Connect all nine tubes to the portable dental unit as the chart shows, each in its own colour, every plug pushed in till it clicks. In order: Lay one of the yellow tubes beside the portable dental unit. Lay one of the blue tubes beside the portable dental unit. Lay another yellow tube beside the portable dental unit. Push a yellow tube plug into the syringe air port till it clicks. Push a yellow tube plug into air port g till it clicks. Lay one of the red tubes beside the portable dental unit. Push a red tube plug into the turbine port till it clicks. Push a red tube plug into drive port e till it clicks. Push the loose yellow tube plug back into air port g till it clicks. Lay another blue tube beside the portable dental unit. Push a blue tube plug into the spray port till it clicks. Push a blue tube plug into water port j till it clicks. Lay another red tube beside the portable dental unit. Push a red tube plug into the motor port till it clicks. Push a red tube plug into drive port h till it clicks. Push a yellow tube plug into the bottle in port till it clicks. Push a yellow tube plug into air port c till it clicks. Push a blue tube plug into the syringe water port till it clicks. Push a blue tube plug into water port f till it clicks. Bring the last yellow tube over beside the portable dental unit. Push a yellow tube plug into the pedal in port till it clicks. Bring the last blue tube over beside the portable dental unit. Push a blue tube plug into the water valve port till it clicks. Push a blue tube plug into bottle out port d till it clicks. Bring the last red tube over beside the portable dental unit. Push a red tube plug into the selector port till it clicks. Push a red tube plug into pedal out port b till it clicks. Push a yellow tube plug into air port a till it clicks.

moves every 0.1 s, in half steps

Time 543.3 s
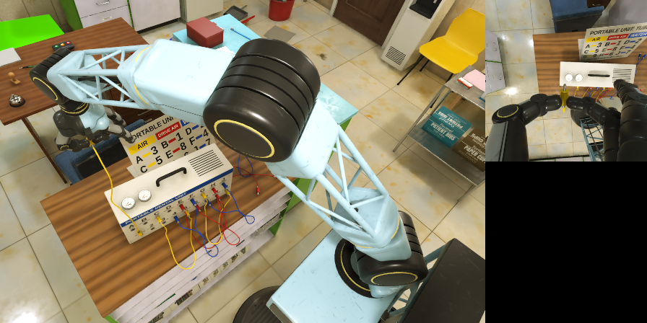C553 R412676389489598517584500555006t500481658i530595677m500510660r470594676e511566322

hold
hold
hold
hold
hold
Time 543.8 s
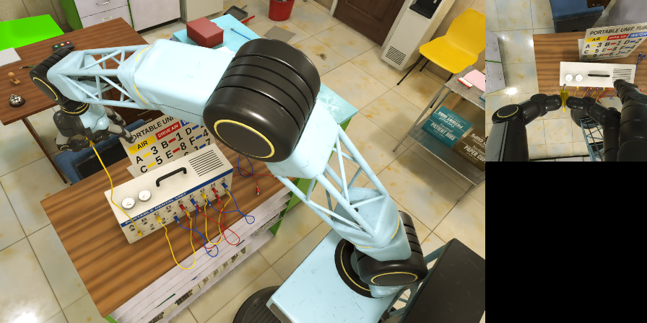C553 R412676389489598517584500555006t500481658i530595677m500510660r470594676e511566322

hold
hold
hold
Rt500505497m500491494
hold
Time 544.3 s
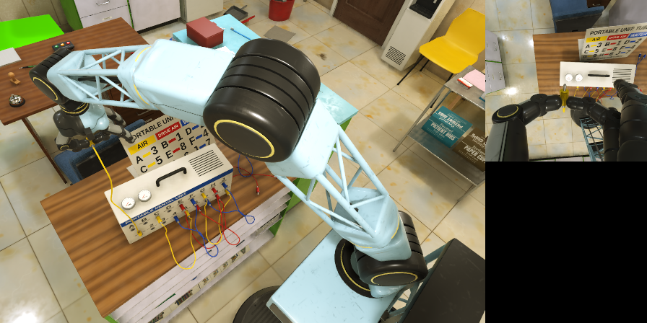C553 R412676389489598517584500555006t500481658i530595677m500510660r470594676e511566322

hold
hold
hold
hold
R510514490
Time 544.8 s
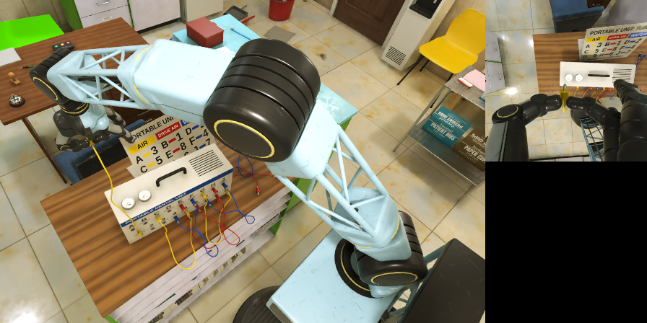C553 R412676389489598517584500555006t500481658i530595677m500510660r470594676e511566322

R519528477501498499500
R526536470
R526536470
R525536468499502499500
R526536467
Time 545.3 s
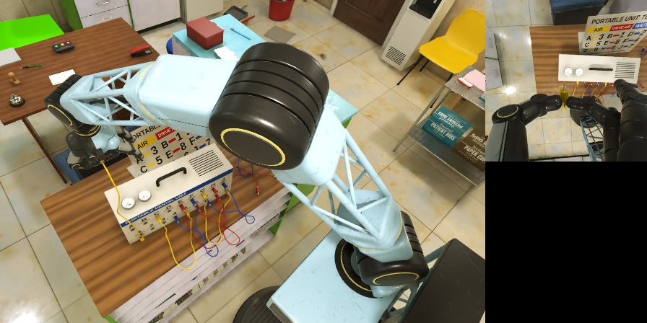C553 R419686381490598517584499555006t500481658i530595677m500510660r470594676e513565317

R533544454500500497500
R541552440
R547560431499500496500
R548566427499500496500
R545572430500500494500
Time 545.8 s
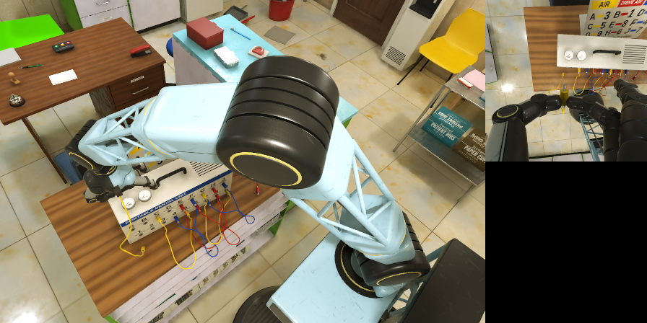C553 R430702363492598517583497555006t500481658i530595677m500510660r470594676e515563309

R543576436
R539584443499500496500
R536592451499500496500
R530596457499500496500
R526598458499500496500
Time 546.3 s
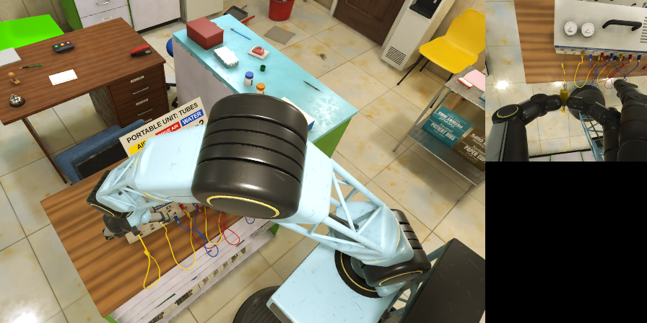C553 R440727349496599516583494555006t500481658i530595677m500510660r470594676e508570302

R518602464
R508604472500500497500
R494606483499500496500
R480606489
R469604498499500499500
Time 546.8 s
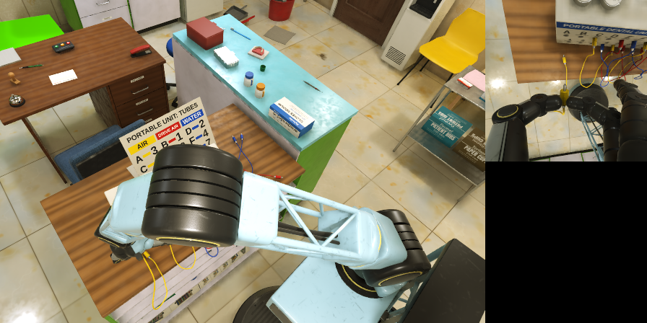C553 R438756343500599516583491555006t500481658i530595677m500510660r470594676e492588300

R462602502500500497500
R456600505500500497500
R453598508499500499500
R449596512499500499500
R447594515
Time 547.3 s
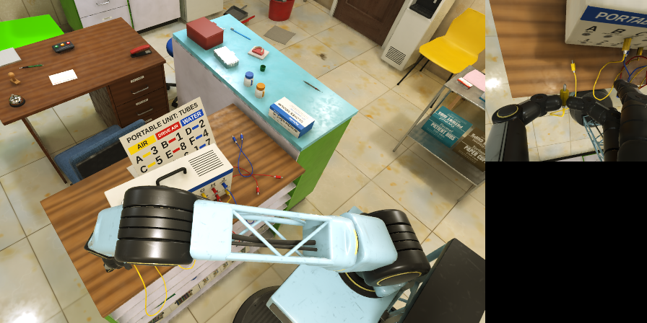C553 R425784345504599516583488555006t500481658i530595677m500510660r470594676e477616302

R449596515500500500500
R455598515500500500500e471604525
R468602516
R479602519
R488592516
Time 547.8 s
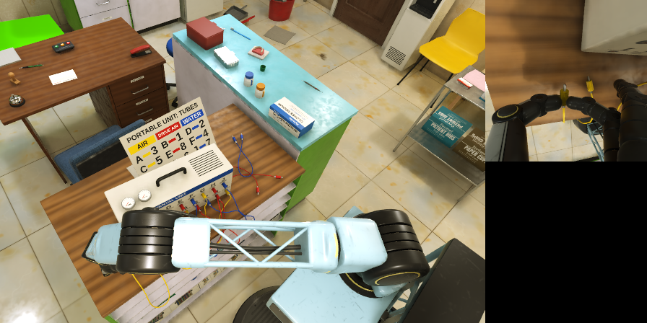C553 R416812350506599516583487554006t500481658i530595677m500510660r470594676e470646307

R492578511
R496556507
R500536503
R500518500
R501510501
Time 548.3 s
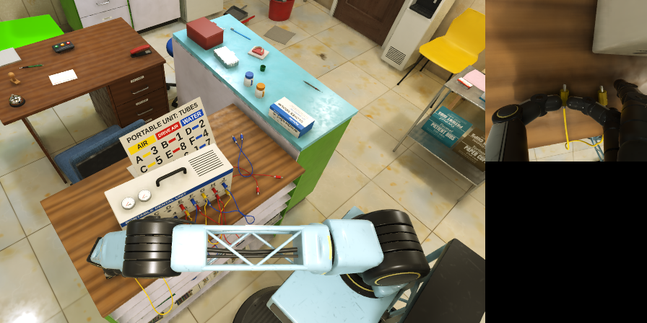C553 R415823351505599516583487554006t500481657i530595677m500510659r470596675e469659309

hold
hold
R503508500499498501500
Rt500504499m500492495r500499501
Rt500501500m500496498
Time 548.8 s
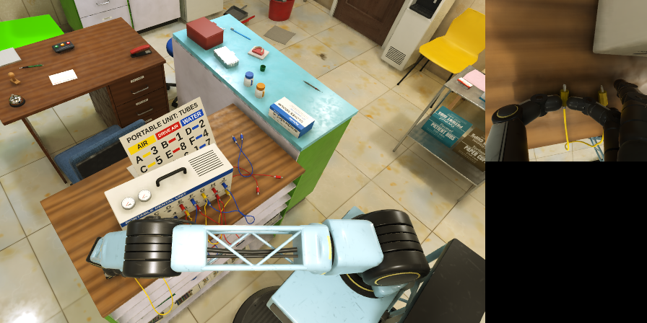C553 R415823351506599516583487555006t500481657i530595677m500511659r470596675e469660309

Rt500499500m500500501r500499500
Rm500501500r500499500
Rt500499500
Rt500499500m500501500
Rt500497500m500502500
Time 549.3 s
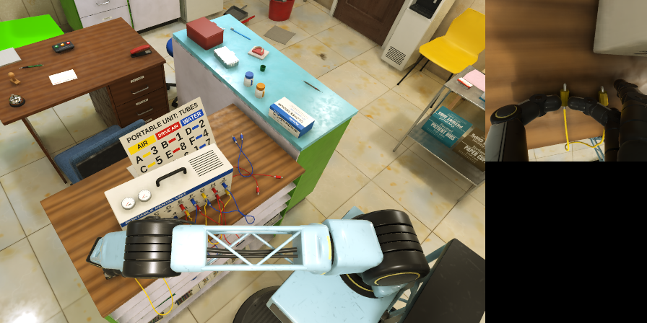C553 R415823351506599516583487555009t500480657i530595677m500512659r470597675e469660309

Rt500493501i500507497m500508501r500506498
Rt500490501i500517491m500512501r500511495
Rt500490503i500517490m500509501r500517490
Rt500490503i500516490m500504500r500521485
Rt500491504i500514490
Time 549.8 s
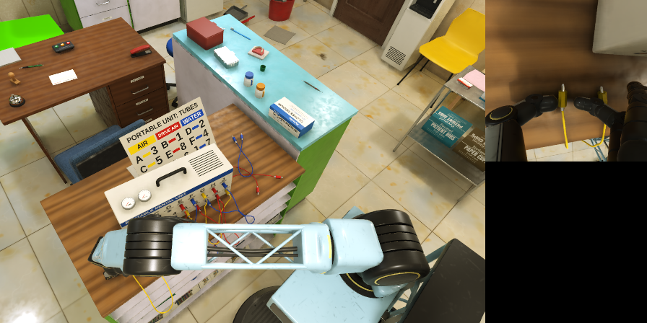C553 R415823351504599515583488555025t500474655i530615665m500523660r470618662e469660310

Ri500511491r500510492
R500486500
R500466500501500501500t500493505i500505496
R504458501507498504500t500499502r500501499
R517462503513494510500t500505499
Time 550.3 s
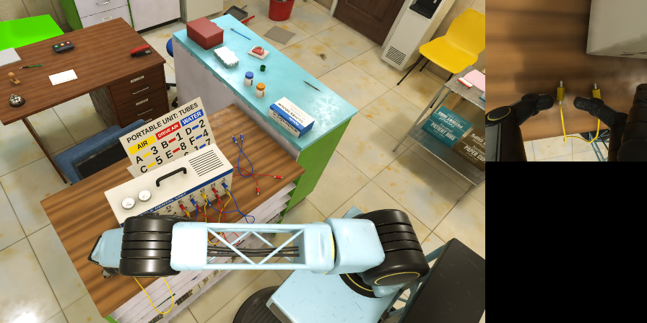C553 R416817351501598518582489556031t500468659i530623658m500523660r470624657e469653308

R524474504520490517500t500507498
R528488505524488521500t500506499
R530494507526488522500
R533496506529488522500
R533496506530488521500
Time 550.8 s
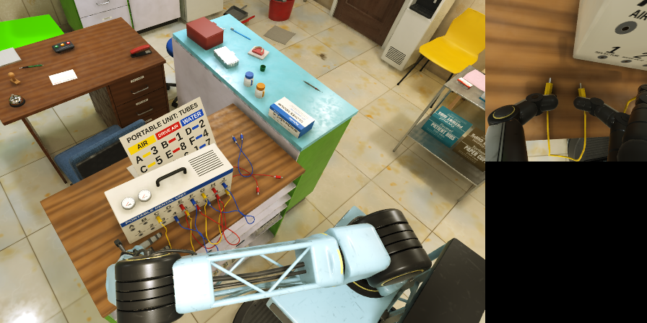C553 R424814353480590539578491562025t500474658i530625657m500523660r470624657e472650287

R533496506530488521500
R531496508530488521500
R531498508532488522500
R530498507532490522500e574616357
R528496505531490519500e589626361
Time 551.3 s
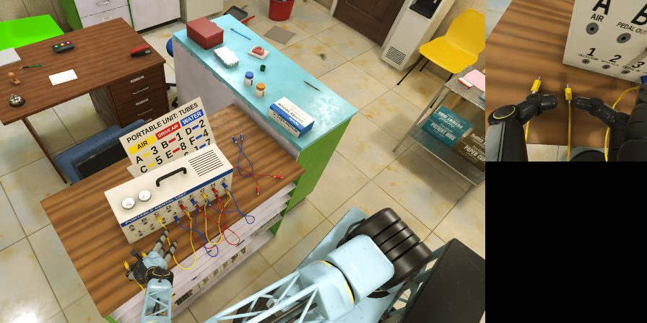C553 R432813356460572557573487567025t500475658i530625657m500523660r470624657e484669255

R521496507527492515500e586618391
R516498507519496512500e571592424
R510500504511498508500e546562458
R504500501507498504500e522528480
hold
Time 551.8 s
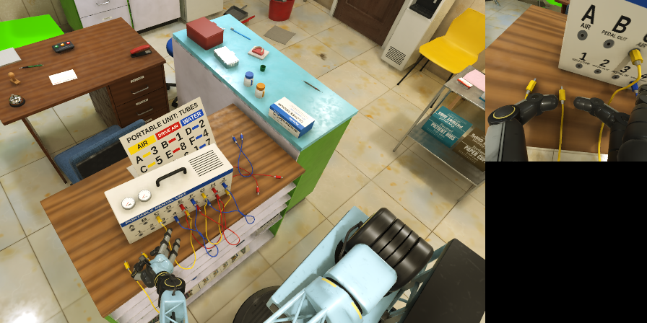C553 R435812357453561564572485568025t500475658i530625657m500523660r470624657e497686239

hold
hold
R503498500493498499500
R504494499484496496500
R504490501476494493500e424394591
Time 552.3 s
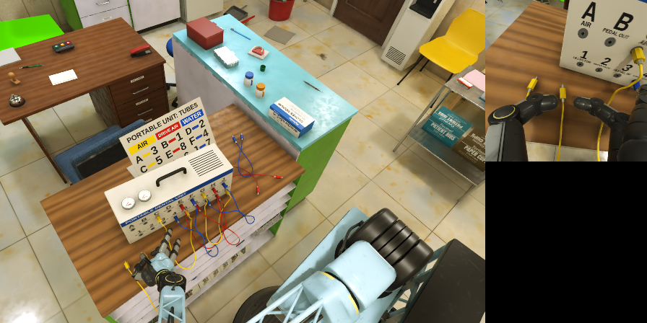C553 R435812356453566558570488570025t500475658i530625657m500523660r470624657e492679244

R506488500473492493500
R507488496470492493500
R506488494469492495500
R504488499469490495500
R504488499469490492500
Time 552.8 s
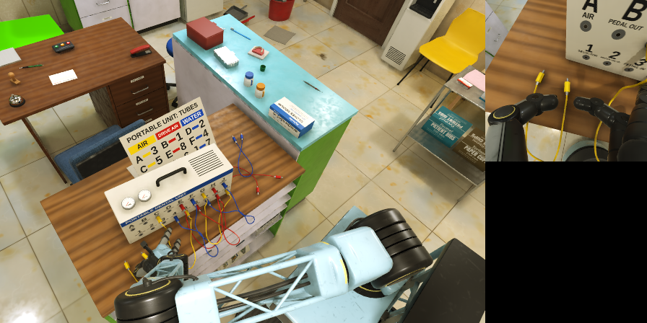C553 R436809355452580536564504577025t500475658i530625657m500523660r470624657e475652275

R506488497469490492500e473418649
R504486499469488495500e484430646
R506488497470486496500e492436656
R503486497470486496500e502440660
R499490499479482499500
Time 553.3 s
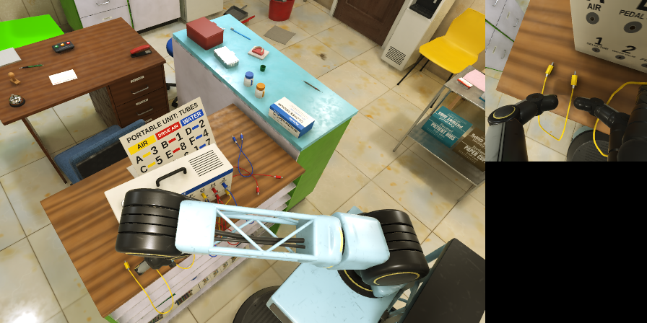C553 R437805354453588510556521580025t500475658i530625657m500523660r470624657e471635312

R496496499493476502500
R493506499509478508500e496520499
R490520504524488512500e491546455
R490526510533498515500e490564418
R490528513534502516500e495580387
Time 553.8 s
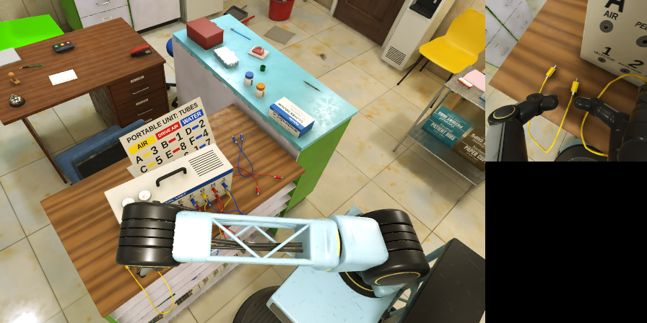C553 R435809355444581518544510589025t500475658i530625657m500523660r470624657e470642309

R490528513534506516500e506598364
R490528513536508518500
R490524513534506516500
R493516510526504511500
R495514509520504511500
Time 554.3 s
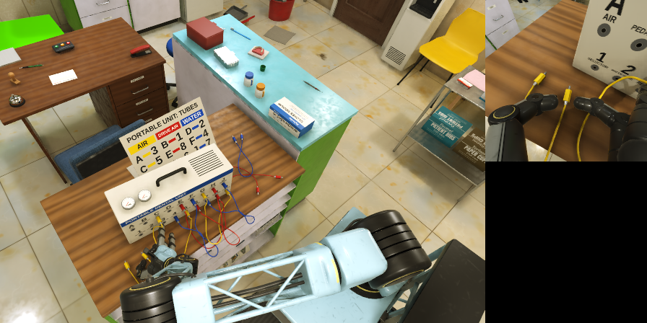C553 R432816359437566540548493587025t500475658i530625657m500523660r470624657e473666281

R495516509520506511500i500499500e528572430
R496520507521506509500e533578431
R496520504519504510500e529568450
R497524506513502507500e519556474
R499524504507502504500e507536498
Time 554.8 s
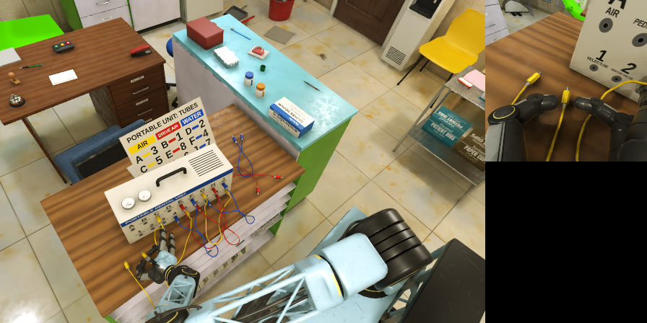C553 R431821360434555551552484584024t500475658i530624657m500523660r470624657e480683268

R501522501i500500501e499520513
Rt500501500i500501500m500499500
R501514501t500504500m500496500
hold
Rt500504501m500496501
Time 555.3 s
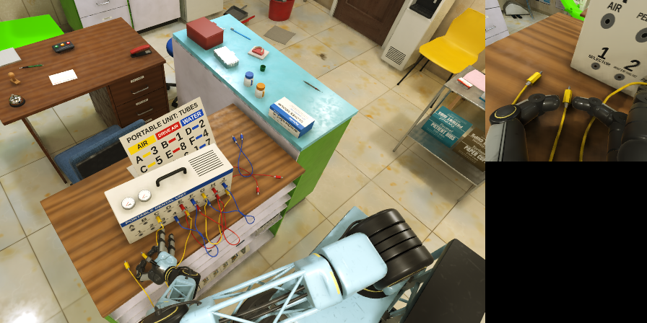C553 R431822360433554551553486584018t500478657i530624658m500520660r470625657e479683270

R504512504506500497500m500496501
Rt500503501m500495500
Rt500504500i500501499m500495500
Rt500505500m500494500
Rm500495500
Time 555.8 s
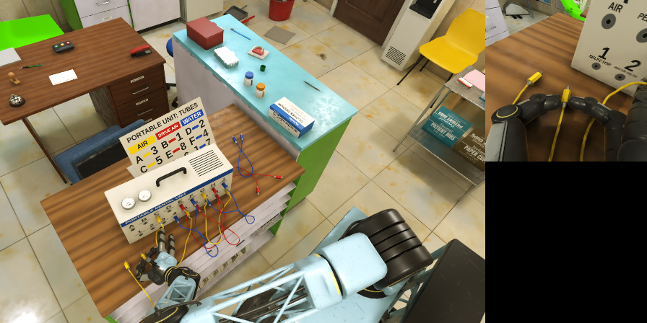C553 R431822359433554551553486584010t500480658i530623658m500513661r470625657e479683270

Rt500505500m500494500
Rt500503498i500501499m500495497r500499501
Rt500509495i500498501m500486492r500496504
Rt500515491i500495504m500478485r500493506
Rt500517491i500492506m500476483r500493506
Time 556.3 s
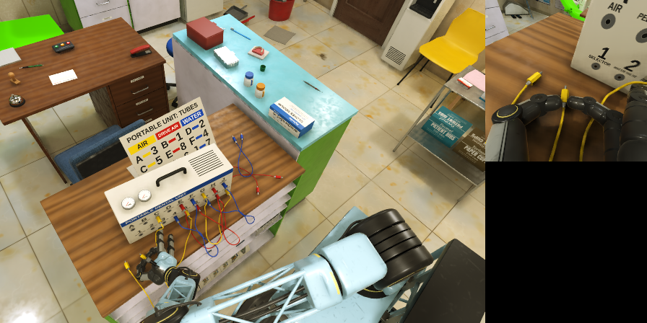C553 R431822360433554552553485584007t500481658i530616664m500511661r470622659e479683270

Ri500493505r500492506
Ri500496503m500475483r500492506
Ri500499501r500492506
Rr500492506
hold
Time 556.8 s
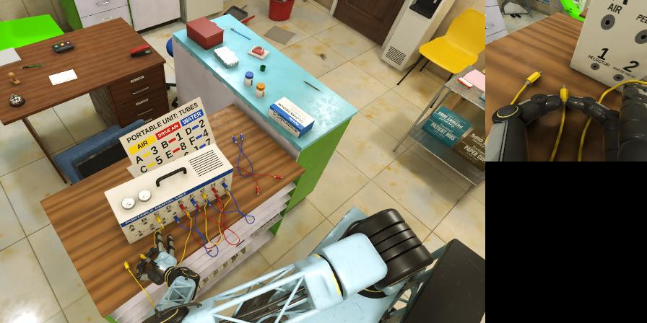C553 R431822360434554552553484583006t500481658i530609670m500511661r470618662e479683269

hold
Rt500517491i500499500m500475483r500492506
R503512503
R507504496
R511490483t500517490i500495503r500492506
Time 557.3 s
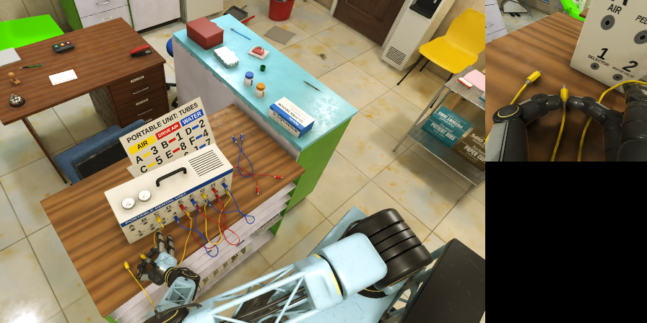C553 R432822359434554552553483583006t500482659i530607670m500511661r470614665e479683269

R515476467t500517490i500493504m500474482r500492505
R518464456r500492505
R518448459t500514492i500496502m500479486r500492505e513452454
R516432469t500515491i500497501m500477485r500492505
R517416483t500516490i500497501m500475483r500492504
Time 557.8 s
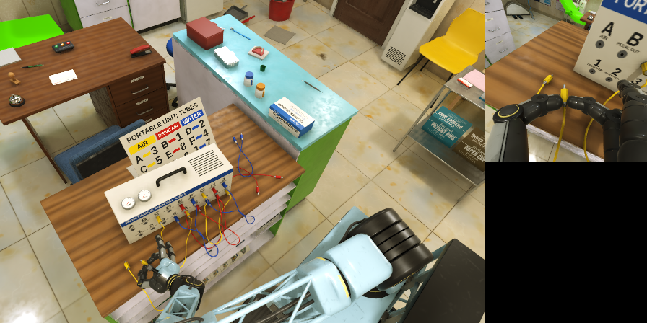C553 R436808349434554552552483584006t500482659i530599675m500511662r470602673e482671259

R514406500t500517490i500497501m500474482r500495502e501414487
R510430507i500496501r500497501e503438494
R504470504i500497501r500496501e500472500
Re500496500
Rt500514492i500498501m500479486r500496502
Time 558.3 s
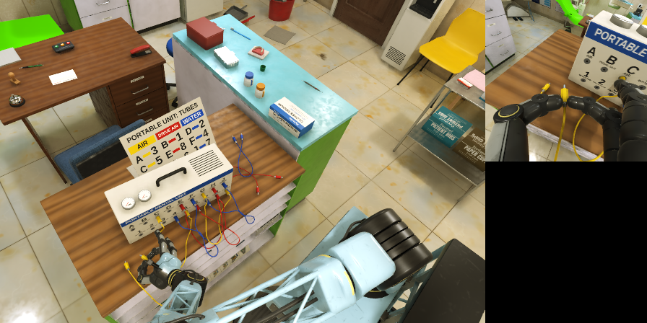C553 R438796350434554552552483584006t500482659i530595676m500511662r470594676e482658258

Rt500510494i500496502m500484490r500496502
Rt500509495i500498501m500486491r500498501
hold
R501498501i500502499r500502499
R506464506
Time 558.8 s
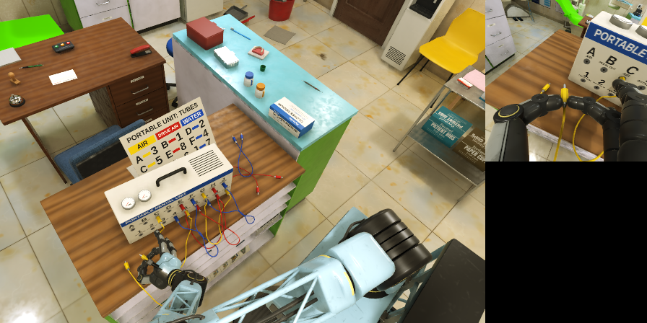C553 R438795350434554552552483584006t500482659i530593677m500511662r470593677e482658258

R514424514500502500500e503430503
R530424535496512499500e500424514
R546450559493524499500m500485491e492442531
R552478578493534499500t500511493i500501500m500482489r500501500e485466544
R555492584494536500500t500513492m500480487e481482551
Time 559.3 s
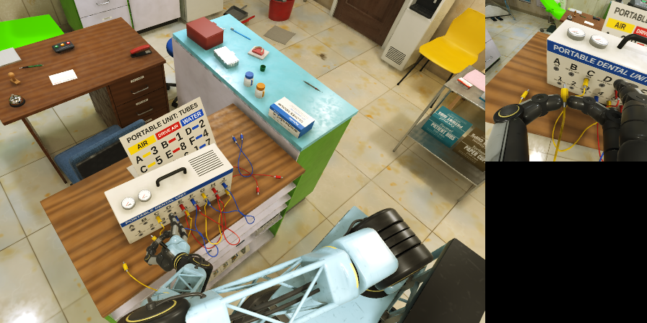C553 R449781364445557561567487573006t500482659i530595676m500511662r470594676e480642264

R557500582496538501500t500515491m500478485e482494544
R557504582497538503500t500516490m500476483e484508540
R545530568499530501500t500517489m500474481e484536531
R531566549500522500500e483568523
R515592525e488594513
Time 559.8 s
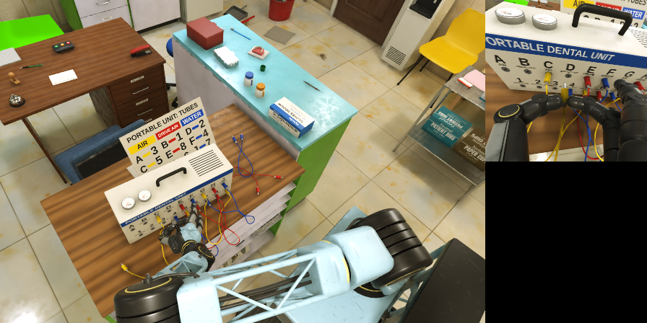C553 R461791382462558573585490552005t500482659i530595676m500511662r470595676e475649275

R503604508500504500500
R483600500e499596504
R462588499500500500500e504582496
R456560508e503560506
R465532519
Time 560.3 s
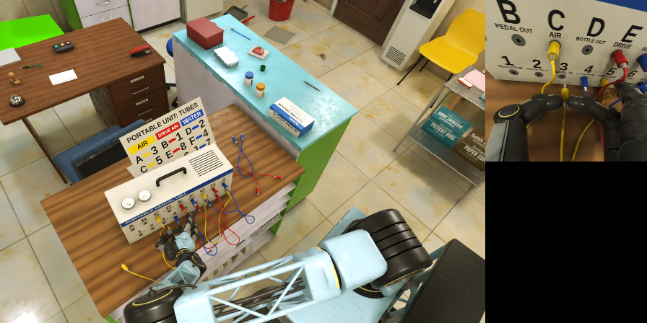C553 R454813384463557574585489551005t500482659i530595676m500511662r470597675e475672276

R479514519
R489504509
hold
R497500500
hold
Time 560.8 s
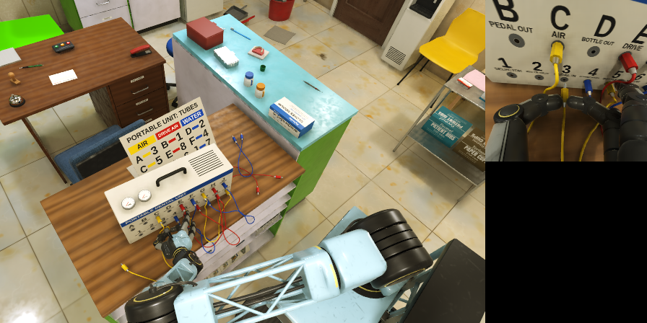C553 R452814386464557574585488551005t500482659i530596676m500511662r470598675e475674278

hold
R496500501493500499500
R493500504487502496500
R492498509483504492500
R493498507481504490500
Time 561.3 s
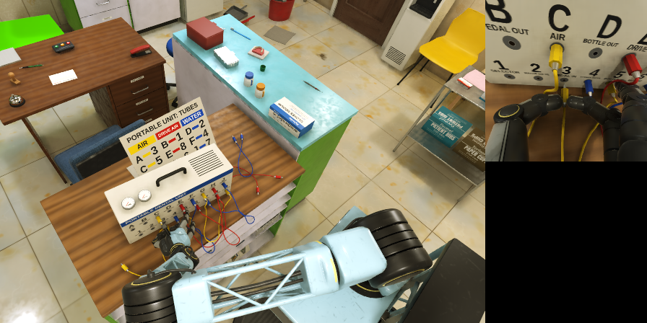C553 R451814387469565569586488550005t500482659i530596676m500511662r470598675e473669283

R492498506484504493500
R493500504486502495500
R496500504
R496500504493500499500
R497500503
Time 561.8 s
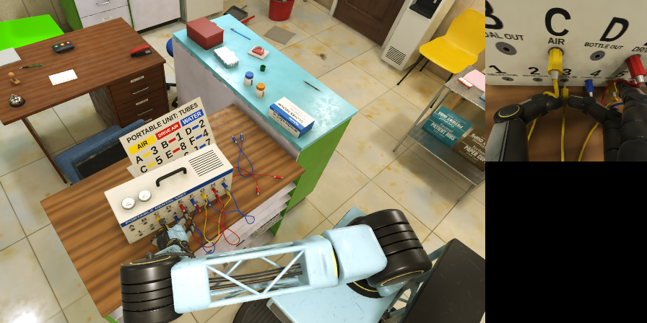C553 R450814387473571565587489548005t500482659i530597675m500511662r470598675e471662290

hold
hold
hold
R494500506
R492500509
R492500511
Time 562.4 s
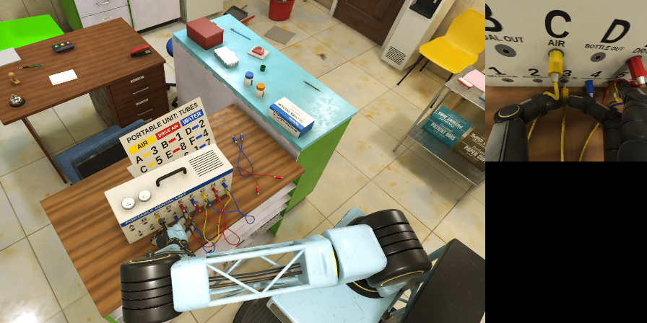C553 R450814387474571565587489547005t500482659i530598675m500511662r470598675e471662291

R493500510e495494517
R492500509497498500500e496494510
R490500510497500500500e497494514
R490500513
R490500513
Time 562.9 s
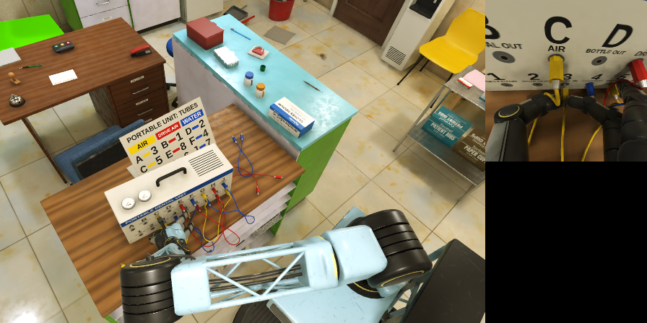C553 R449814389475571566588489545005t500482659i530599674m500511662r470598675e471663290

hold
hold
R497498506494496497500
R500498503493496496500
R497498506493496496500
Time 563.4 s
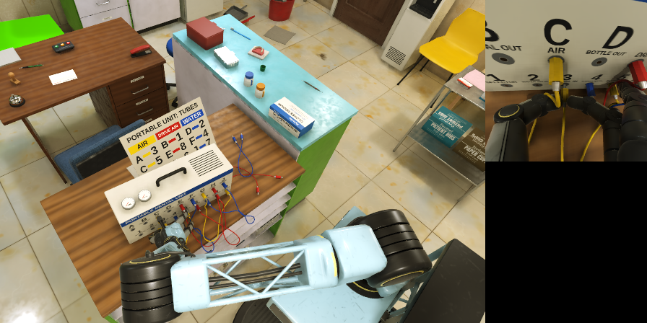C553 R449814388476573564589489545005t500482659i530599674m500511662r470598675e471661291

R497498509
R495500511
R493500513
hold
hold
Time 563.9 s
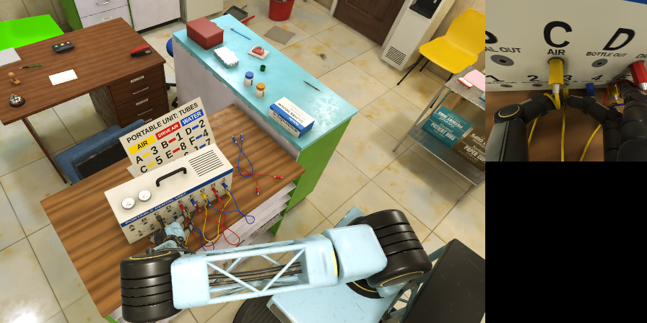C553 R449813389477574564589489545005t500482659i530599674m500511662r470597675e471660292

R499500504
R503500497
R507500493
R508500491
R506500494
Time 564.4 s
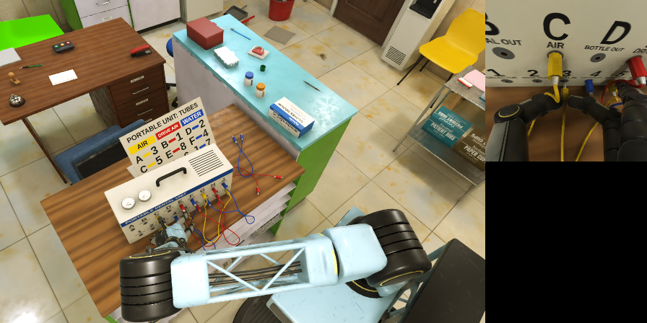C553 R450813387476574563588489546005t500482659i530596676m500511662r470597675e471659292

R503500497
Rt500516490i500498501m500475483r500497501
Rt500513492i500496501m500480487r500495502
Rt500509495m500485492r500494502
Rt500510494i500498501m500484490r500496502
Rt500513493i500501500m500481488r500498501
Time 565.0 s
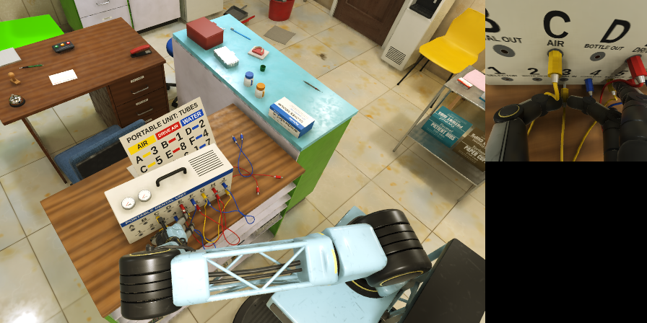C553 R451813387476574563588489547005t500482659i530593677m500511662r470595676e470659293

R499500501499498501500t500514492m500479486r500499501
R497500503497498500500t500516490m500476484
R496500504t500517489m500474482r500498501
Rt500518489m500473481
Ri500499500
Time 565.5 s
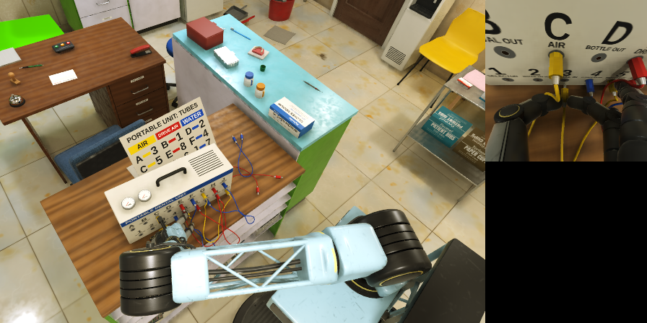C553 R450813387476575562587489547005t500482659i530595676m500511662r470596676e470658294

hold
hold
R497502503
R494502506
hold
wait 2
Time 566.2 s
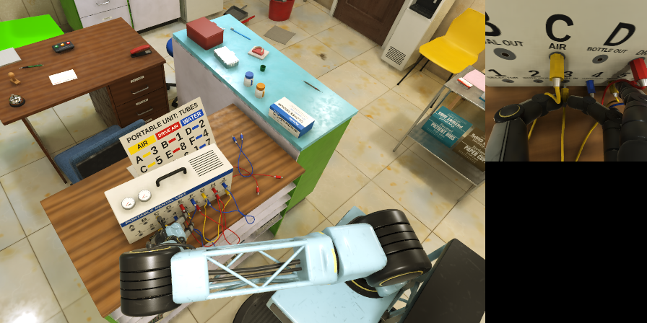C553 R450813387476575562588489547005t500483660i530596675m500511662r470597675e470658294

R499500507
R496500510
R495500511
R495502511
R493502510
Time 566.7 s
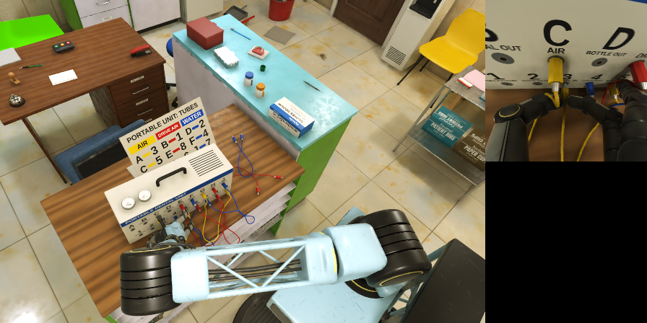C553 R449813388476574563588489546005t500483660i530597675m500511662r470596676e470659295

R492502511497498500500
R492502514
R492500514
hold
R493502513
